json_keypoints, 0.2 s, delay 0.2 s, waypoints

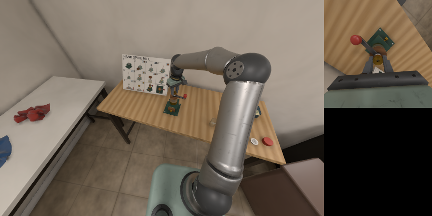R 575 160 171, 0 0 -100, -64 77 0, 27. Base. Head 9 51. Camera 8 161 696, 62 9 -78, 15 -99 0
{"arm": {"points": [575.6, 160.5, 291.1, 590.1, 142.1, 171.1, 559.9, 178.1, 171.1]}, "base": [0.0, 0.0, 0.000], "head": [0.152, 0.896]}

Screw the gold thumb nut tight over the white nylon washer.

{"arm": {"points": [575.7, 159.3, 291.9, 572.3, 150.0, 171.9, 576.8, 169.5, 171.9]}, "base": [-0.4, 0.0, 0.000]}
